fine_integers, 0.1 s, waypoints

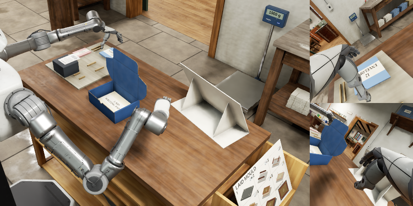R 563 -512 189, 47 29 -84, 71 44 55, 64, tips 12 11 134, 25 91 136, 6 91 136, -12 91 131. L 889 228 114, -2 -8 -100, -100 6 1, 104, tips 7 23 126, 25 -126 127, 7 -126 127, -11 -126 123. Base. Camera -333 -1278 1189, 58 52 -63, 70 -72 5
56269,-51153,18935,13408,24231,7242,6406,1205,1073,13402,2467,9110,13552,604,9089,13561,-1159,9121,13096,88925,22848,11384,21055,-22383,752,10370,725,2311,12633,2480,-12563,12689,654,-12612,12715,-1144,-12649,12303,0,0,0

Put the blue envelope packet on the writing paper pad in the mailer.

56197,-51067,19007,13500,24145,7226,6412,1182,1060,13399,2466,9037,13550,602,9105,13564,-1156,9136,13097,90373,23354,11380,21255,-22489,856,10370,716,2330,12622,2476,-12564,12687,651,-12613,12712,-1140,-12649,12300,-3,9,0
